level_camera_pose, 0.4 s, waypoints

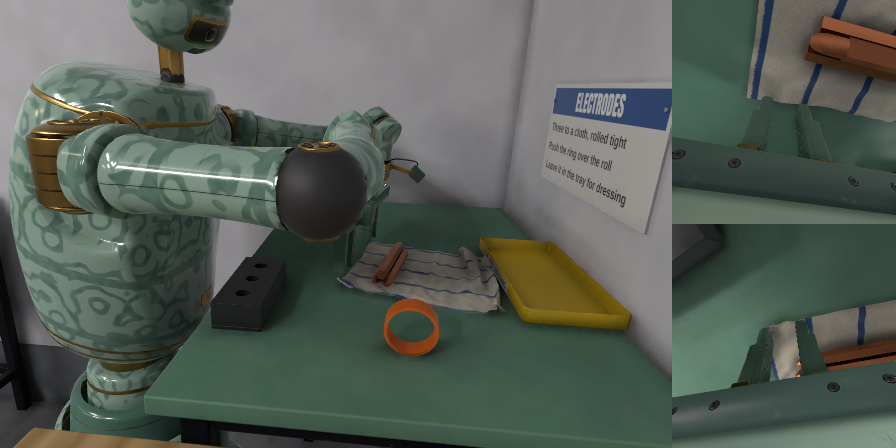R 20 289 701, -4 100 2, 33 0 94, 26. L 76 289 864, -3 100 2, -33 1 -94, 26. Base. Camera 1184, 1 30 95, 100 -3 0
R505572425496600502533500594026 L519572466497600502467501406026 B500500500

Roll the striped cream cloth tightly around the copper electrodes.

R504578426 L518578466497600502467501406026
